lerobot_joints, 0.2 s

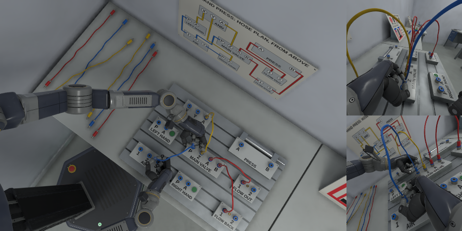R joints 12 -18 -3 91 75 -48 -16, 401 -60 89, 12 90 -41, 98 -16 -7, 2, tips 17 34 106, 19 57 108, 7 45 63, -10 43 56, -22 41 51. L joints -2 43 -40 32 91 -48 -34, 549 -102 70, -35 -58 -73, -81 58 -7, 2, tips 18 -33 107, 18 -57 108, 7 -45 64, -11 -43 56, -22 -42 51. Torso joints 718. Base. Camera 423 -157 1237, 10 17 -98, 87 -50 0
{"right_j1.pos": 11.9, "right_j2.pos": -17.6, "right_j3.pos": -2.8, "right_j4.pos": 90.6, "right_j5.pos": 74.6, "right_j6.pos": -48.5, "right_j7.pos": -15.6, "right_grip.pos": 2, "right_thumb_x.pos": 17.5, "right_thumb_y.pos": 33.8, "right_thumb_z.pos": 106.4, "right_index_x.pos": 18.7, "right_index_y.pos": 57.3, "right_index_z.pos": 108.1, "right_middle_x.pos": 6.8, "right_middle_y.pos": 44.9, "right_middle_z.pos": 63.3, "right_ring_x.pos": -9.7, "right_ring_y.pos": 42.6, "right_ring_z.pos": 55.9, "right_little_x.pos": -22.0, "right_little_y.pos": 41.1, "right_little_z.pos": 50.9, "left_j1.pos": -2.2, "left_j2.pos": 43.3, "left_j3.pos": -40.0, "left_j4.pos": 32.2, "left_j5.pos": 90.7, "left_j6.pos": -48.3, "left_j7.pos": -34.0, "left_grip.pos": 2, "left_thumb_x.pos": 17.5, "left_thumb_y.pos": -33.5, "left_thumb_z.pos": 106.9, "left_index_x.pos": 18.4, "left_index_y.pos": -57.2, "left_index_z.pos": 108.0, "left_middle_x.pos": 6.7, "left_middle_y.pos": -44.6, "left_middle_z.pos": 63.7, "left_ring_x.pos": -10.6, "left_ring_y.pos": -42.9, "left_ring_z.pos": 56.1, "left_little_x.pos": -21.8, "left_little_y.pos": -41.9, "left_little_z.pos": 51.4, "t1.pos": 718.4, "forward.pos": 0.0, "left.pos": 0.0, "turn_left.pos": 0.0}

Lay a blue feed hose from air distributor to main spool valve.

{"right_j1.pos": 11.9, "right_j2.pos": -17.6, "right_j3.pos": -2.8, "right_j4.pos": 90.6, "right_j5.pos": 74.6, "right_j6.pos": -48.5, "right_j7.pos": -15.6, "right_grip.pos": 0, "right_thumb_x.pos": 18.4, "right_thumb_y.pos": 39.3, "right_thumb_z.pos": 104.0, "right_index_x.pos": 19.4, "right_index_y.pos": 52.7, "right_index_z.pos": 105.6, "right_middle_x.pos": 6.8, "right_middle_y.pos": 44.8, "right_middle_z.pos": 63.4, "right_ring_x.pos": -9.8, "right_ring_y.pos": 42.8, "right_ring_z.pos": 55.7, "right_little_x.pos": -21.7, "right_little_y.pos": 41.0, "right_little_z.pos": 51.1, "left_j1.pos": -2.5, "left_j2.pos": 43.3, "left_j3.pos": -39.6, "left_j4.pos": 31.4, "left_j5.pos": 91.1, "left_j6.pos": -48.2, "left_j7.pos": -34.9, "left_grip.pos": 0, "left_thumb_x.pos": 17.6, "left_thumb_y.pos": -38.3, "left_thumb_z.pos": 105.1, "left_index_x.pos": 19.3, "left_index_y.pos": -51.2, "left_index_z.pos": 104.0, "left_middle_x.pos": 6.7, "left_middle_y.pos": -44.6, "left_middle_z.pos": 63.8, "left_ring_x.pos": -10.8, "left_ring_y.pos": -43.0, "left_ring_z.pos": 55.8, "left_little_x.pos": -21.3, "left_little_y.pos": -41.9, "left_little_z.pos": 51.7, "t1.pos": 718.4, "forward.pos": -0.1, "left.pos": 0.0, "turn_left.pos": 0.0}
